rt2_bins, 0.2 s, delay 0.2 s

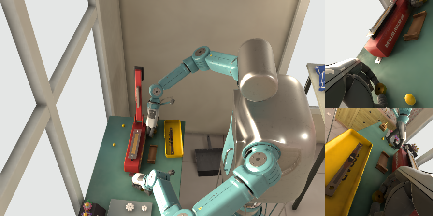R 478 -232 797, 0 0 -100, 17 99 0, 12, tips 17 27 106, 18 64 108, 6 44 74. L 485 104 799, 0 0 -100, -87 50 0, 12, tips 17 -27 106, 18 -64 108, 6 -43 74. Base. Camera 309 914 2119, 8 -71 -70, -99 -11 0

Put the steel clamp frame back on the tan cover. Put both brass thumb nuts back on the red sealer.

0 128 128 128 128 128 128 235 128 129 127 128 128 126 128 128 127 128 128 128 128 128 128 237 128 126 127 129 130 126 128 128 125 128 128 128
